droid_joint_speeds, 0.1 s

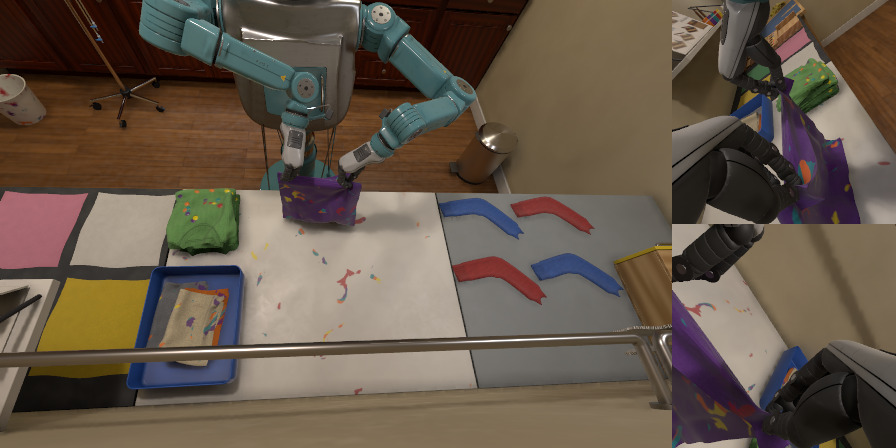R joints 127 2 -114 105 74 -83 98, 481 -10 237, 7 -28 -96, 100 0 7, 0, tips 16 38 125, 21 51 125, 5 47 125. L joints 77 50 -58 106 93 -73 -19, 480 160 224, 0 0 -100, -33 94 0, 0, tips 15 -46 121, 22 -53 125, 2 -51 124. Torso joints 298. Base. Camera 957 47 905, -45 9 -89, 3 100 9

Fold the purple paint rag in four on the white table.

[-0.14, -0.04, -0.14, -0.21, -0.08, 0.16, -0.09, 1.00, 0.000, 0.000, 0.000, 0.000, 0.000, 0.000, 0.000, 0.000, 0.000, -0.07, -0.09, -0.05, -0.20, -0.06, 0.08, -0.16, 1.00, 0.000, 0.000, 0.000, 0.000, 0.000, 0.000, 0.000, 0.000, 0.000, -0.002, 0.000, 0.000, 0.00]
